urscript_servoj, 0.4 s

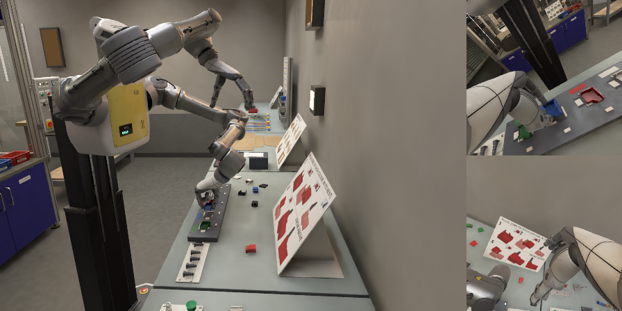R joints 101 47 -59 107 -104 99 -101, 541 -25 1334, 0 0 -100, 100 0 0, 104, tips 9 -10 133, 25 112 135, 7 113 135, -11 113 131. L joints 61 32 -77 108 104 -85 -80, 404 47 917, -6 12 -99, 97 25 -3, 14, tips 15 -29 134, 17 -69 135, 7 -48 68, -11 -47 60. Torso joints 851. Base. Camera 878 -979 1475, -31 90 -30, 95 32 -3
servoj([1.7543, 0.8223, -1.0297, 1.8671, -1.8189, 1.7228, -1.7683]) # right
rq_move(0) # right
set_thumb([0.009, -0.010, 0.133]) # right
set_index([0.025, 0.112, 0.135]) # right
set_middle([0.007, 0.113, 0.135]) # right
set_ring([-0.011, 0.113, 0.131]) # right
servoj([1.0629, 0.5600, -1.3487, 1.8800, 1.8157, -1.4796, -1.3953]) # left
rq_move(221) # left
set_thumb([0.015, -0.029, 0.134]) # left
set_index([0.017, -0.069, 0.135]) # left
set_middle([0.007, -0.048, 0.068]) # left
set_ring([-0.011, -0.047, 0.060]) # left
set_torso([0.851])
set_base([0.000, 0.000, 0.0000])

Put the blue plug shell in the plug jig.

servoj([1.0624, 0.5566, -1.3513, 1.8734, 1.8147, -1.4839, -1.4061]) # left
rq_move(255) # left
set_thumb([0.016, -0.044, 0.130]) # left
set_index([0.018, -0.056, 0.131]) # left
set_base([0.000, 0.000, -0.0004])
